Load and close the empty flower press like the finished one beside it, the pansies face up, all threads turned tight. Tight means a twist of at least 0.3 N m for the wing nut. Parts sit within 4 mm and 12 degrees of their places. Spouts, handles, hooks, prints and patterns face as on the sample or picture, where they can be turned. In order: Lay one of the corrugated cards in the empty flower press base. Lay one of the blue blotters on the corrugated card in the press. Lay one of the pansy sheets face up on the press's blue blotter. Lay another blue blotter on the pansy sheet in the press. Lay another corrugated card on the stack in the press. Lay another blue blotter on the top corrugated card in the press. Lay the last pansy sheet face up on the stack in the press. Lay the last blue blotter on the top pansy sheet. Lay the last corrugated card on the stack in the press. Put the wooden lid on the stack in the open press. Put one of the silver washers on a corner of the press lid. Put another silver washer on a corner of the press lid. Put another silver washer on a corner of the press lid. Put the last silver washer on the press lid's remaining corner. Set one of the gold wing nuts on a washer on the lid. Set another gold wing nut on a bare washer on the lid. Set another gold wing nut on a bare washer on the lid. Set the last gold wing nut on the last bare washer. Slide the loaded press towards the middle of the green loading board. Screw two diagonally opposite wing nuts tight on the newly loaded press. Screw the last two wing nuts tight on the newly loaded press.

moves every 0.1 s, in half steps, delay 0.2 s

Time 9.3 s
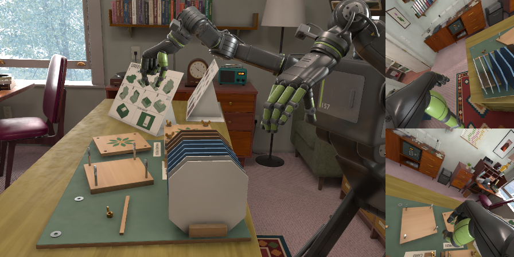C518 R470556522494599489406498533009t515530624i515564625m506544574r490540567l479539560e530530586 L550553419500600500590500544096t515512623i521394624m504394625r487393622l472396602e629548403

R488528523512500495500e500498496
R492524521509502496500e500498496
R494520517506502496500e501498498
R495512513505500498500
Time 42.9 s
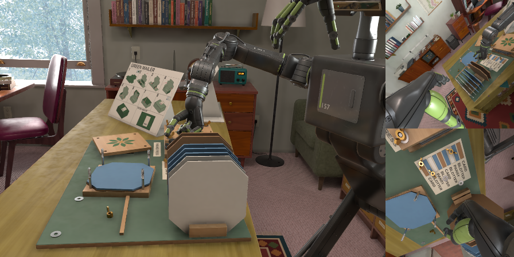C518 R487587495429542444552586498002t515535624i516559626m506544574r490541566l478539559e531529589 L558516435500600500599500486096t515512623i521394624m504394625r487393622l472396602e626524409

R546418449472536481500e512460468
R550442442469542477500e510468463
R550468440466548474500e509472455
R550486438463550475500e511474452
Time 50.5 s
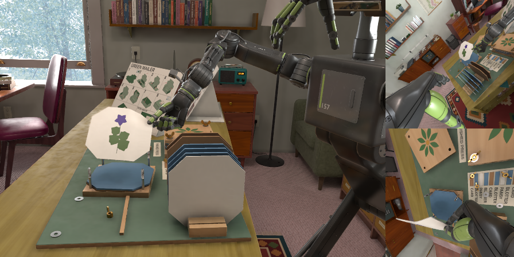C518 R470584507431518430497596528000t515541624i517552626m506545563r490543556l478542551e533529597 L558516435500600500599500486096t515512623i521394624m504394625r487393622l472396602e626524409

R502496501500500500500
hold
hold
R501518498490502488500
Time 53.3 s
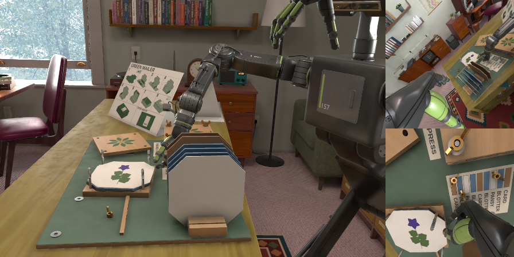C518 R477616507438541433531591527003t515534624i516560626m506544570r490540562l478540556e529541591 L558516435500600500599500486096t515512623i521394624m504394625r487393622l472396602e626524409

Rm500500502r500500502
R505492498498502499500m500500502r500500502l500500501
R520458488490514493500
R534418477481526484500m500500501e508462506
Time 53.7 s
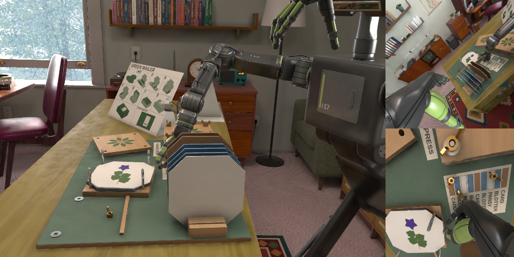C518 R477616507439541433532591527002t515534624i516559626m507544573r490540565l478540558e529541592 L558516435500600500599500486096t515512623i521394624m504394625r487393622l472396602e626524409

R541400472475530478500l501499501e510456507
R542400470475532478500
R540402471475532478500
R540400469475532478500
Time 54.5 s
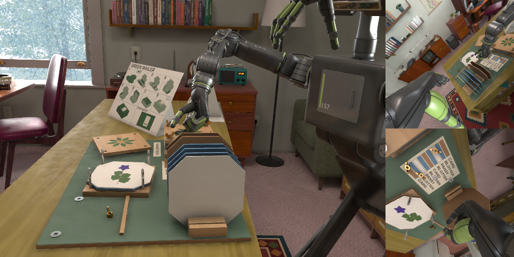C518 R491582496425541448557580481002t515534624i516559626m507544574r490540566l479539560e533526594 L558516435500600500599500486096t515512623i521394624m504394625r487393622l472396602e626524409

R560482452464546470500e503480472
R560492452464546470500e501484467
R562496453464546470500
R562496453464546468500
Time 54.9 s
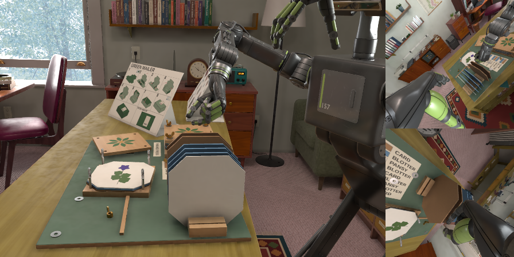C518 R505573486419548465558554439002t515534624i516559626m507544574r490540566l479539560e535519587 L558516435500600500599500486096t515512623i521394624m504394625r487393622l472396602e626524409

R562498453463548468500
R562496453462548469500
R566496450464546470500
R563498451465542471500
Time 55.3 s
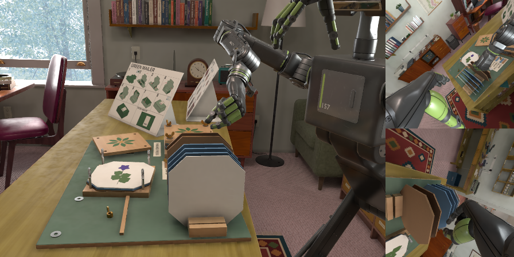C518 R517573477422558477544526414002t515534624i516559626m507544574r490540566l479539560e534520580 L558516435500600500599500486096t515512623i521394624m504394625r487393622l472396602e626524409

R538514456475532478500
R507526468486518488500
R497520483
hold
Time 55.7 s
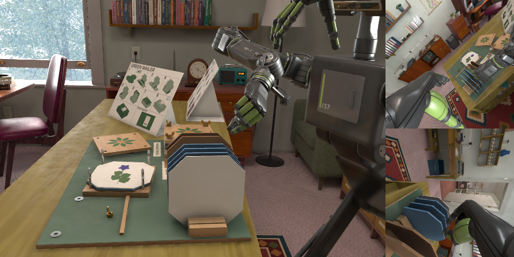C518 R529574466429569485519498402002t515534624i516559626m507544574r490540566l479539560e532526567 L558516435500600500599500486096t515512623i521394624m504394625r487393622l472396602e626524409

hold
hold
R501498503
hold
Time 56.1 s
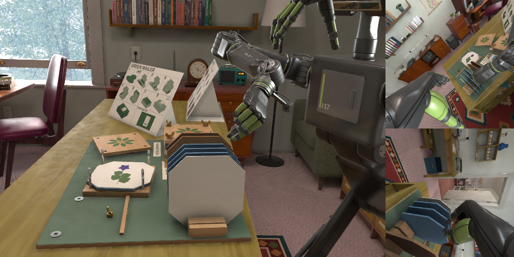C518 R528577464430569486516496401002t515534624i516559626m507544574r490540566l479539560e531528564 L558516435500600500599500486096t515512623i521394624m504394625r487393622l472396602e626524409

hold
R498498504
hold
hold
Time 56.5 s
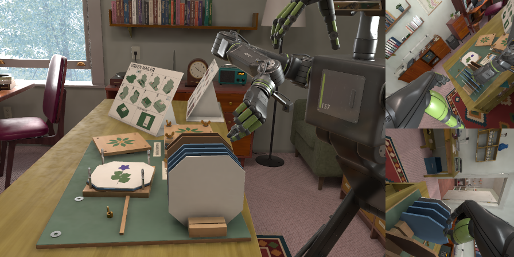C518 R528577464429569486516496401002t515534624i516559626m507544574r490540566l479539560e531528565 L558516435500600500599500486096t515512623i521394624m504394625r487393622l472396602e626524409

hold
R488512501
R477526497498502499500
R472530497
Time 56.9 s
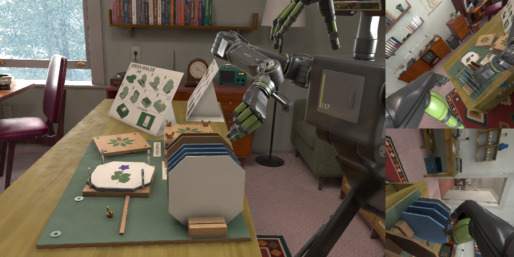C518 R528577464429569486516496401002t515534624i516559626m507544574r490540566l479539560e531528565 L558516435500600500599500486096t515512623i521394624m504394625r487393622l472396602e626524409

R477524497500500500500t500505500i500495500
R486514502
R496502503t500505500i500494500
R501498503i501495500
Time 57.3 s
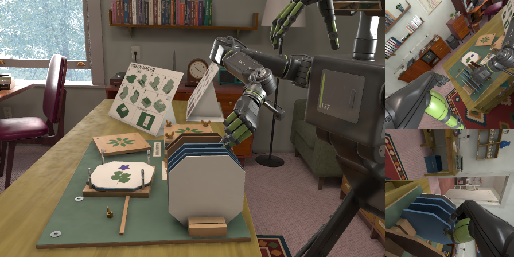C518 R522584463430570486515496401000t515538624i516556626m507544574r490540566l479539560e530534564 L558516435500600500599500486096t515512623i521394624m504394625r487393622l472396602e626524409

Rt501508497i502491496m500500499r500500499l500500499
Rt502517493i503483492m500500497r500500497l500500497
Rt503525489i504477488l501500497
R499492502t503523489i504478489m500500497r500500497e503490499
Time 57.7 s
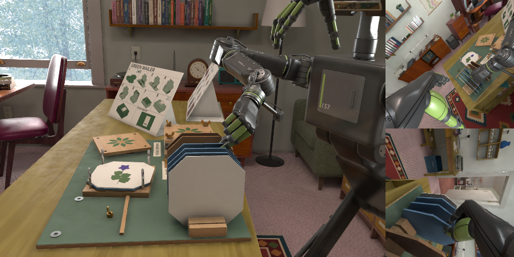C518 R522584463430570486515496401000t515539624i516554625m507544573r490540565l479539559e530534564 L558516435500600500599500486096t515512623i521394624m504394625r487393622l472396602e626524409

R496470503499500502500t503523490m500500497r500500497l501501497e506476501
R492444503499500506500m500500497
R487432503499500511500i503477489m500500497r500500497l500500498
R481432502498500513500m500500497r500500497l500500498
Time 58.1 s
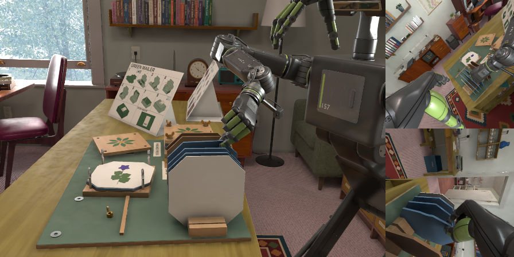C518 R521578463428568486515496401000t515540624i518554625m507544569r490540561l479540555e531529565 L558516435500600500599500486096t515512623i521394624m504394625r487393622l472396602e626524409

R466440501499500520500
R452450498497500528500t504522490m500500497r500501498l500501498
R439466496496500534500
R432480497497500537500e496510498
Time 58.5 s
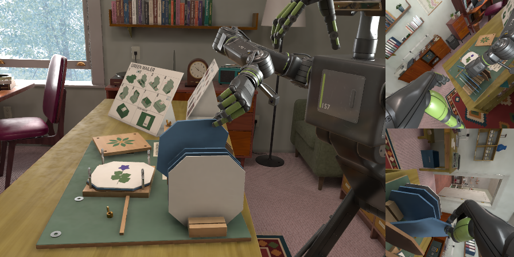C518 R513565462419557485516496401000t514540624i517554625m507544565r491540558l479540553e532524566 L558516435500600500599500486096t515512623i521394624m504394625r487393622l472396602e626524409

R431488499496500538500t505522490m500501498r499501499l500501499e495516497
R433490500498498539500
R440494508506494537500
R446498518514490534500r500501499
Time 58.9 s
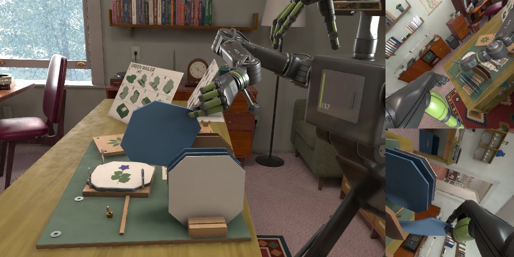C518 R500561461408535484517499401000t514540624i517554625m507545563r490541557l479541552e531526566 L558516435500600500599500486096t515512623i521394624m504394625r487393622l472396602e626524409

R457504527523484530500
R468510536530482524500
R480512539533482519500
R485514539537482516500e516454522
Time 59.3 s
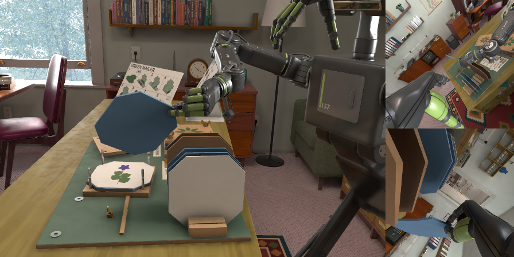C518 R488561464404515478524516404000t514540624i517554625m507545563r490542556l478541551e530528570 L558516435500600500599500486096t515512623i521394624m504394625r487393622l472396602e626524409

R486516540537480515500t506522491r500501499e521446515
R486514540537480515500
R485516542539482515500
R484514541539482515500e525456499
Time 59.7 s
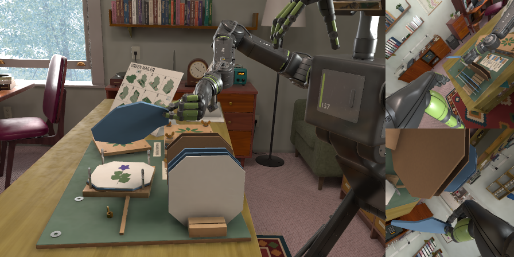C518 R484565473406510466534548419000t515540624i517554625m507545563r490543556l478541551e535517576 L558516435500600500599500486096t515512623i521394624m504394625r487393622l472396602e626524409

R484514541537482515500e524462497
R486514540536482514500e527460487
R488512537533484515500e525462481
R488510532529486513500e514478489
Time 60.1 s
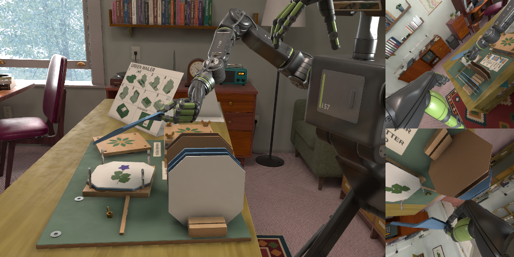C518 R481569480410510457537569438000t515540624i517554625m507545563r490543556l478541551e539510576 L558516435500600500599500486096t515512623i521394624m504394625r487393622l472396602e626524409

R489510530529486513500e504494500
R488510532529486513500e498502508
R488512532529486513500e497504510
R490512533534484513500e491514518
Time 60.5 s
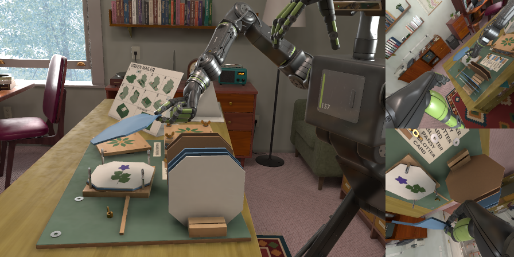C518 R478572487415511449534586462000t515540624i517554625m507545563r490543556l478541551e542505577 L558516435500600500599500486096t515512623i521394624m504394625r487393622l472396602e626524409

R490514537537480515500e482528531
R487514538537480515500e479536537
R485514539537480515500t507522490e479538532
R485514537538480517500e482536527
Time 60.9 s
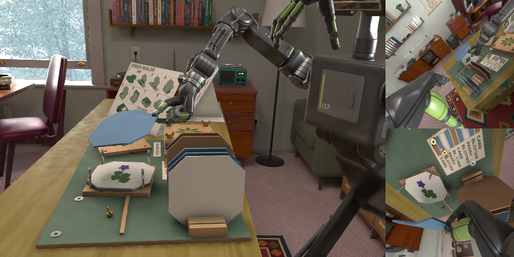C518 R475575494421517441528596490000t515540624i517554625m507545563r490543556l478541551e539510583 L558516435500600500599500486096t515512623i521394624m504394625r487393622l472396602e626524409

R485512537538480517500e486532524
R487514538537482516500e486532518
R485516537537482516500e487532516
R489528530531484514500e486534511
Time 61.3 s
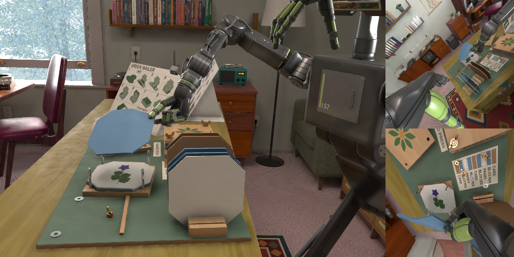C518 R472579502427525436515597521000t517540624i517554625m507545563r490543556l478541551e536517588 L558516435500600500599500486096t515512623i521394624m504394625r487393622l472396602e626524409

R492540521521490508500e486536506
R496530512511496505500e490526502
R500512504
hold
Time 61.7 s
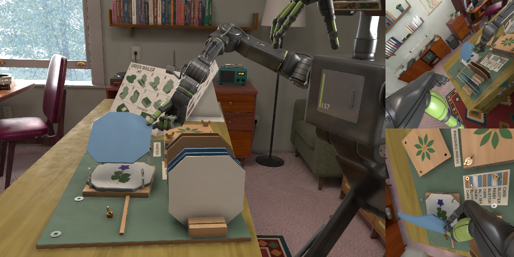C518 R470586507431531435507593537000t517540624i517554625m507545563r490543556l478541551e534522590 L558516435500600500599500486096t515512623i521394624m504394625r487393622l472396602e626524409

hold
hold
hold
hold
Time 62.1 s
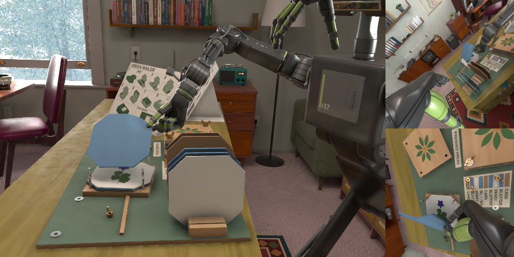C518 R470586507430531435506592538000t517540624i517554625m507545563r490543556l478541551e533524590 L558516435500600500599500486096t515512623i521394624m504394625r487393622l472396602e626524409

R502496501
hold
hold
R504498502
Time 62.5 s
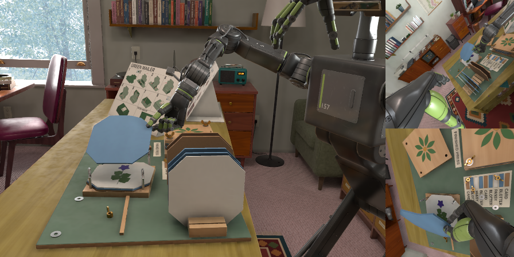C518 R470586507430531435506592538000t517540624i517554625m507545563r490543556l478541551e533524590 L558516435500600500599500486096t515512623i521394624m504394625r487393622l472396602e626524409

hold
R502506501498498499500
R500522496491494495500e489536512
R499540493488492496500e486550515
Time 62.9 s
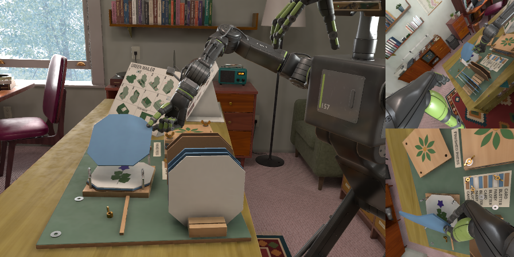C518 R470586507431531435506592538000t517540624i517554625m507545563r490543556l478541551e533524590 L558516435500600500599500486096t515512623i521394624m504394625r487393622l472396602e626524409

R497552496492494498500
R501552498496498498500t504522490
R504544502498500495500
R504534502497500492500
